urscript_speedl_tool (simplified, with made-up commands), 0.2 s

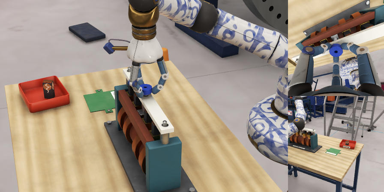R -4 607 1102, 1 100 0, 57 0 82, 30, tips 0 -23 146, 20 12 146, -20 12 146. Camera 832, -1 50 87, 100 1 0

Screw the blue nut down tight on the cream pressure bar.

speedl(in_tool([-0.003, 0.002, 0.000, 0.00, 0.00, 0.13]), a=5)
rq_move(228)
set_thumb([0.000, 0.000, 0.000])
set_index([0.000, 0.000, 0.000])
set_middle([0.000, 0.000, 0.000])
